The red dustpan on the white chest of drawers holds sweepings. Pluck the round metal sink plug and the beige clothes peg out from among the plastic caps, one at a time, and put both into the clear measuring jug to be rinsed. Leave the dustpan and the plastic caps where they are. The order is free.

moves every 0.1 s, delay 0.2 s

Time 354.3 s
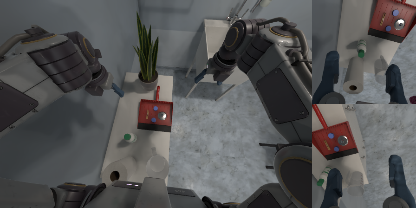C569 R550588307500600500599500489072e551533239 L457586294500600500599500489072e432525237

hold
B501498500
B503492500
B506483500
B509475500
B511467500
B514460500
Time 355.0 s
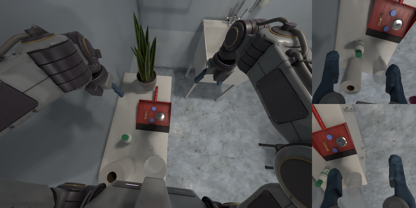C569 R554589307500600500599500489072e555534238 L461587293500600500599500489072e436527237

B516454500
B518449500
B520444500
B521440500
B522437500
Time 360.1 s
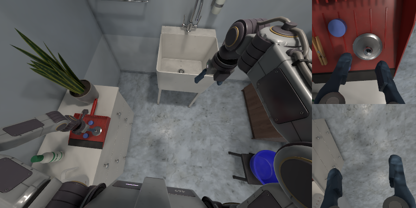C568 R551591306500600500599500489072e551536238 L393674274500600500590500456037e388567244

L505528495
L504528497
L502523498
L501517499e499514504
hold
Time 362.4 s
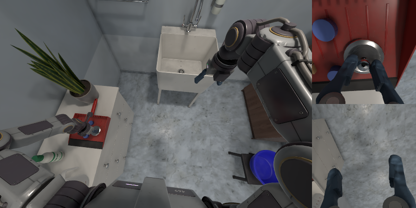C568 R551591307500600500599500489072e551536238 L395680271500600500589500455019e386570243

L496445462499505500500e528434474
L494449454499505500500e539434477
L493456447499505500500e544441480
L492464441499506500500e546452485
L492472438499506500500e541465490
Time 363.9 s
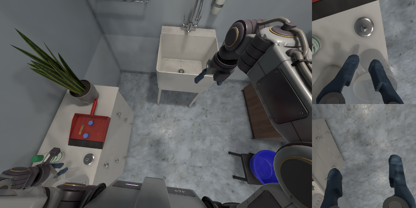C568 R551591307500600500599500489072e551536238 L389646224500600501580500440016e410534232

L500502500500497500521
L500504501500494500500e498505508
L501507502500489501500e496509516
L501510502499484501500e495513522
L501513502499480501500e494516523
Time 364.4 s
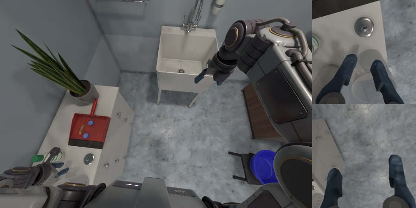C568 R551591306500600500599500489072e551536238 L389647224500600500583500445031e409536234

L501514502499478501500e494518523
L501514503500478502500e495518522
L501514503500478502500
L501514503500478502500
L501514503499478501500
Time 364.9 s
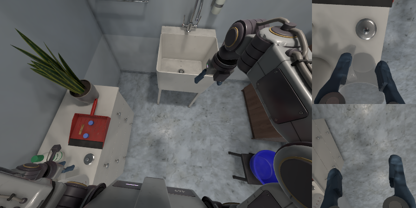C568 R551591306500600500599500489072e551536238 L389653225498600499596502474037e406543244

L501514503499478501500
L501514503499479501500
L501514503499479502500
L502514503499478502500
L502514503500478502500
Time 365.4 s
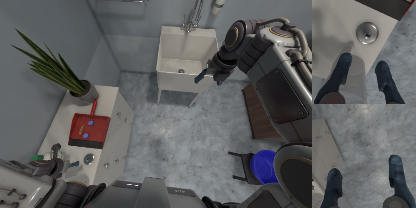C568 R551591306500600500599500489072e551536238 L390660226497600497600503507037e403548246

L502514502500478501500
L501514503500478501500
L501514503499478501500
L501514503499478501500
L501513502499479502500
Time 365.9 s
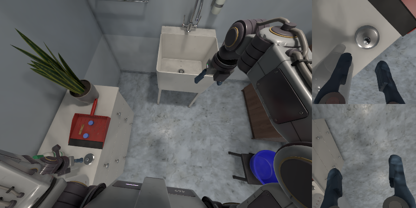C568 R551591306500600500599500489072e551536238 L390666227496600495592505539037e399553248

L501512502499480502500
L501511502499483501500
L501508502500488501500
L501505502500493500500
L501502501500496500500
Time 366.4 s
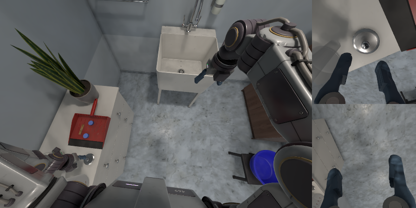C568 R551591306500600500599500489072e551536238 L391671228496600492577508563037e397558249

L500501500
L500501500500499500500
hold
hold
hold
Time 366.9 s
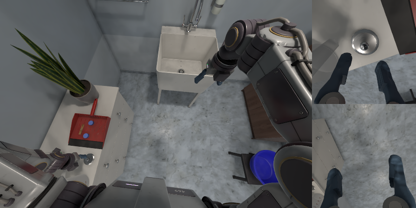C568 R551591306500600500599500489072e551536238 L391672229496600492575508566037e396558249

L499513498
L498527497500499500500
L498536496
L498536496
L499529497
L499521498
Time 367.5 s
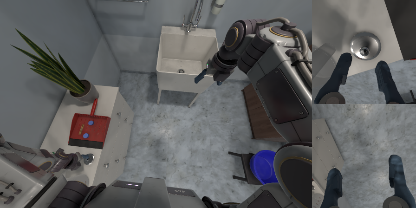C568 R551591306500600500599500489072e551536238 L390681228496600492574508566037e390569248

L499512499
hold
L500501500
hold
hold
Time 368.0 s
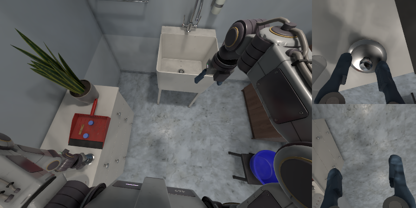C568 R551591306500600500599500489072e551536238 L390688227496600492574508567037e387574246

hold
L500500500500500500477
hold
hold
hold
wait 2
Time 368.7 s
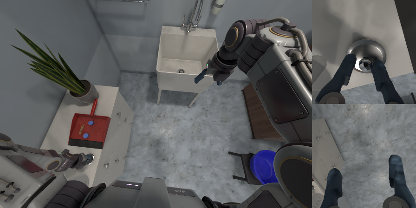C568 R551591306500600500599500489072e551536238 L390688227496600492574508567020e387574246

hold
L500500500500500500492
L501498500
L501489501
L501476502
L501460503e520461507
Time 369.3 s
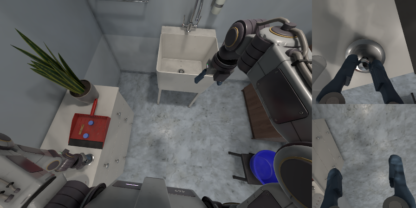C568 R551591306500600500599500489072e551536238 L390688227496600492574508567019e388573246

L501447504
L500439504502499499500
L499436503504499498500
L497436499505498497500
L497440494506498497500
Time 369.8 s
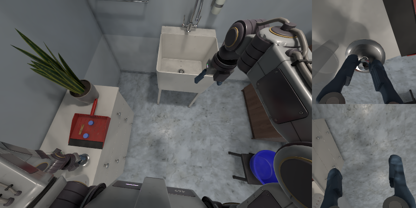C568 R551591307500600500599500489072e551536238 L390668228497600493574507567019e400552248

L497457490e527470487
L499477487e514492502
L500492485501499498500e506525537
L499496485e503560563
L499497484e496592571
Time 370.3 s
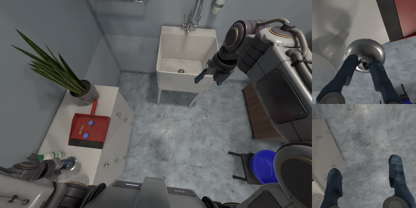C569 R553587309500600500599500490072e553532241 L392644227500600500572500569019e413537248

L497495486e488609554
L496495486501500501500e482585525
L495495483e478546501
L496497469
L497499453e454498463
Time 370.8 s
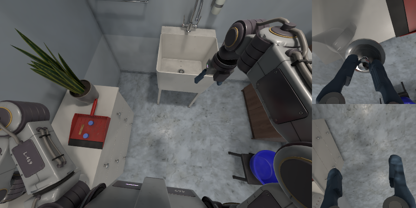C568 R551591306500600500599500489072e551536238 L389647219501600499572500569019e407576266

L498500443e451487451
L498500442e457482446
L499501453e469485454
L500501467e481491468
L500501482
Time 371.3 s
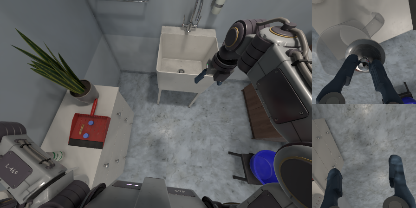C568 R551591306500600500599500489072e551536238 L387646198500600501572499569019e388572247

hold
L500500498
hold
hold
L498514501e499497496
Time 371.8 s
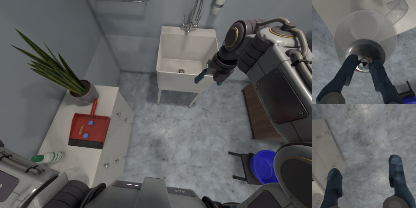C568 R551591306500600500599500489072e551536238 L387646192500600500572500569019e386571243

L497529502500500501500
L497544502
L498551501
L499554501
L500553501
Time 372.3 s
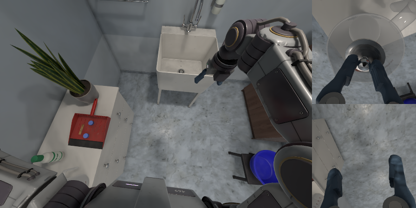C568 R551591306500600500599500489072e551536238 L386659192500600500572500569019e383573239

L500545501
L500535501
L499526501
L499519501500500500519
L500511501
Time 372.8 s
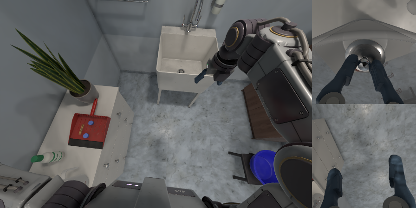C568 R551591306500600500599500489072e551536238 L386678192500600500572500569019e379580231

L500505500
hold
hold
hold
hold
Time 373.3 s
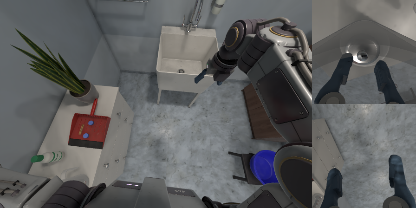C568 R551591306500600500599500489072e551536238 L386681193500600500572500569038e378581229

hold
L500488500
L500475500
L500461500
L500452500
L499444502e514478525
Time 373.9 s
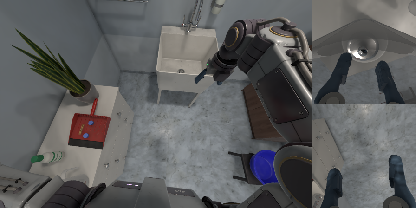C568 R551591306500600500599500489072e551536238 L386674193500600500572500569038e380578233

L498441507500501500488e519475527
L495448520500504500500e526474533
L491460534501508500500e532478539
L488475548501513499500
L486488557501515499500
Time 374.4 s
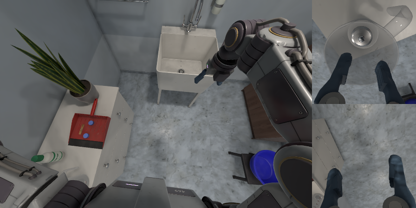C568 R551591306500600500599500489072e551536238 L385651198499600500575501566032e389568247

L485496562500517500500
L484498564500516500500
L484499564500516500500
L484500564500517500500
L484504563501518500500
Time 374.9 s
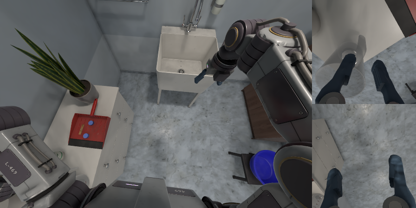C568 R551591306500600500599500489072e551536238 L378648224500600500588500547026e408564262

L484509561501520500500
L485515557501520500500e511512511
L486521554501520500500
L487529551501518501500
L488537547501516501500
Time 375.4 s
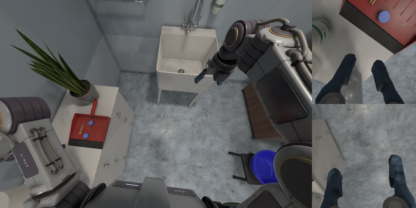C568 R551591306500600500599500489072e551536238 L372653250501600499598499519026e416567268

L489545542501515501500
L490550536501514500500
L492547528501512500500
L494538519501510501500
L497524510
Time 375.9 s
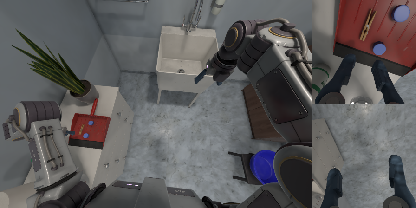C569 R553587309500600500599500490072e553532241 L369668269501600499600499498026e414576271

L498511504501503501500
hold
hold
L499500499
hold
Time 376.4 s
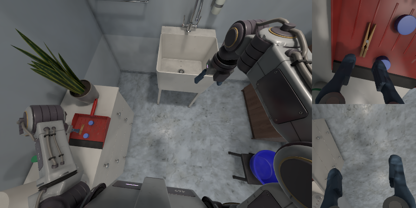C569 R553587309500600500599500490072e553532241 L369674272500600500600500492026e412581271

hold
hold
L499500499
hold
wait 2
L501512503500501500500
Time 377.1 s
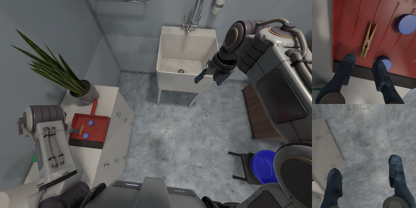C569 R553587309500600500599500490072e553532241 L368674272500600500600500492026e412581271

L502523505
L503531505
L502531503500501500500
L501525501
L500518500
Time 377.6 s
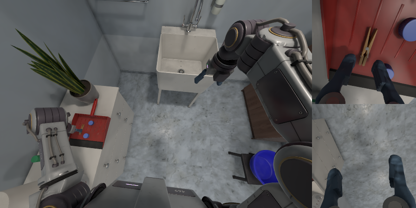C569 R553587309500600500599500490072e553532241 L369683273500600500600500491026e411587270

L500510500
hold
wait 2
L500500500500500500490
L500500500500500500490
L500500500500500500490
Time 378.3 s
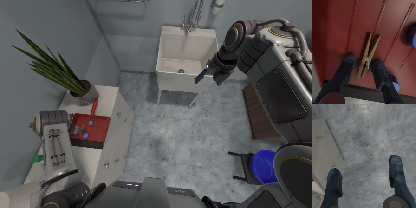C569 R553587309500600500599500490072e553532241 L369687273500600500600500491026e410591269

L500500500500500500488
hold
hold
L500500500500500500496
hold
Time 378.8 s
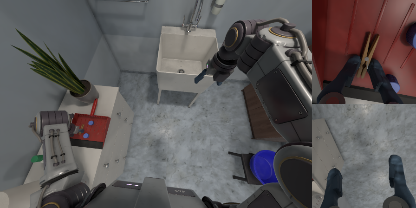C569 R553587309500600500599500490072e553532241 L369687273500600500600500491011e410591269

L500494500
L500482500
L501466496500502500500
L503451489500506499500
L504443480500510499500e517464508
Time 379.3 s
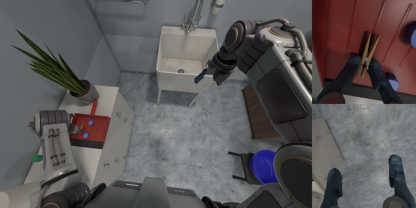C569 R553587309500600500599500490072e553532241 L369684273500600500600500490011e411586270

L506440473500512499500
L508442465500512500500
L510447458499512500500
L511454451499513499500
L513462445499514499500e499473492
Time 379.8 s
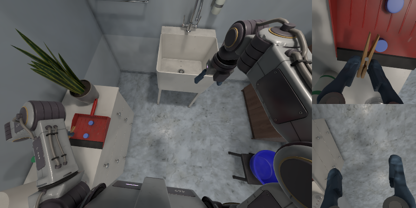C569 R553587309500600500599500490072e553532241 L371659263499600501597501476011e418571272

L514470440500515499500
L515479436500515499500e483480485
L516487434499514499500e476484481
L516494432499513499500
L517498431499512499500
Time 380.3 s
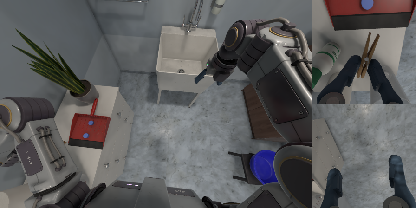C568 R551591306500600500599500489072e551536238 L375649237500600501589501455011e412566266

L517500431499511500500
L516501432499511500500e457504462
L515501434499510500500e457503455
L514501443499509499500e464504457
L511501458499507499500e474507467
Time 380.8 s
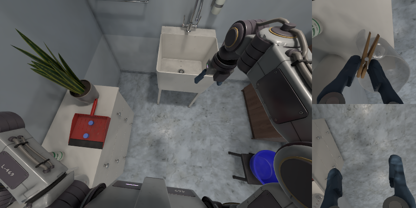C569 R553587309500600500599500490072e553532241 L384644209500600501581501441011e396562253

L507501475
L503501488500502500500
hold
hold
hold
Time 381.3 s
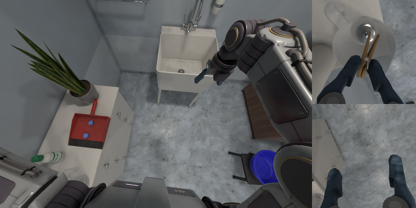C568 R551591306500600500599500489072e551536238 L384648193500600500575500434011e387568242

hold
hold
hold
L500500501
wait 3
L500513499
L500528499499500500500
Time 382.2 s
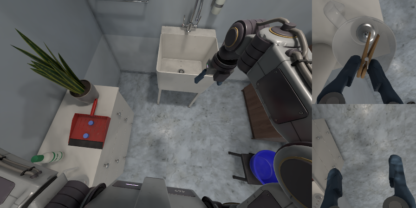C568 R551591306500600500599500489072e551536238 L384648193500600500575500434011e387568242

L500543499
L500549499
L500551500
L500550500
L500542501
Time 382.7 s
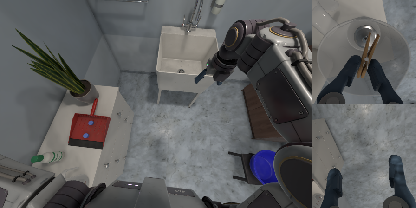C568 R551591306500600500599500489072e551536238 L384665193501600500575499434011e382574236

L500533501
L500524501
L500518500500500501515
L500511500
hold
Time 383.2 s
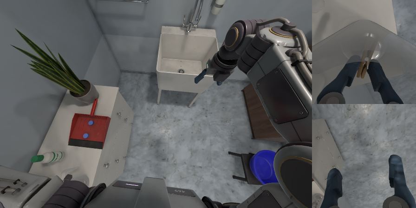C568 R551591306500600500599500489072e551536238 L384680193500600500575500434011e379580230

hold
hold
hold
hold
hold
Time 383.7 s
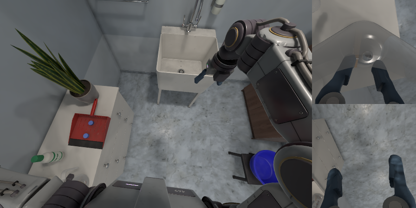C568 R551591306500600500599500489072e551536238 L384681193500600500575500434026e378581229

hold
L500489500
L499477500
L499463500
L500454500
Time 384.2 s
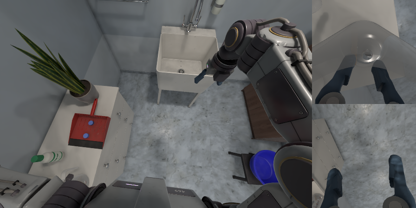C568 R551591306500600500599500489072e551536238 L384678193500600500575500434026e379579231

L500447500e513478522
L500442500500500499540e515478521
L499439500500500499540e517476519
L499438501501500499540e518472515
L499441501501501500540e521464509
